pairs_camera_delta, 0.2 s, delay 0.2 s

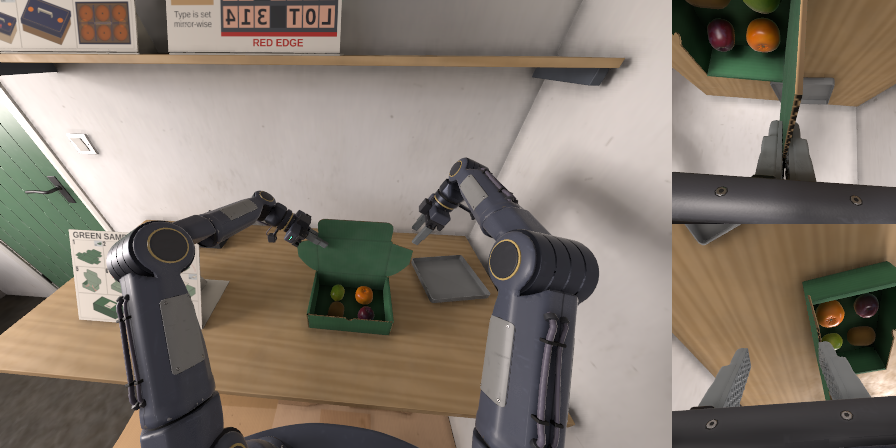R 254 30 705, -36 69 63, -25 58 -77, 61. L -38 60 719, 81 51 29, 10 -61 79, 3. Base. Camera 1557, 0 -79 -61

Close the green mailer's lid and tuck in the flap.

R: position x=-8 y=-15 z=+23 rotation rx=+1.0 ry=-8.8 rz=-3.6 | L: position x=+0 y=+0 z=+0 rotation rx=-0.1 ry=+0.1 rz=+0.0 grip=+2 | base forward=+0 left=+0 turn_left=+0.0
